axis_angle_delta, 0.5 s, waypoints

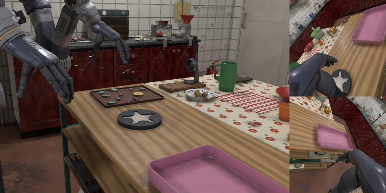R 353 -346 285, 0 0 -100, 100 0 0, 96, tips 15 -12 123, 21 106 124, 4 106 125, -13 107 122, -28 104 102. L 427 43 297, 0 0 -100, -100 0 0, 96, tips 15 12 123, 21 -106 124, 4 -106 125, -13 -107 122, -28 -104 102. Base. Camera 635 -970 497, -7 95 -31, 100 8 2

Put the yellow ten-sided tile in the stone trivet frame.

right position: 0.0 0.0 -5.0; rotation: -0.33 -0.94 -0.11 0.1
left position: 0.0 0.0 -5.0; rotation: -0.38 -0.92 0.08 0.1
base: 0.0 0.0 0.0
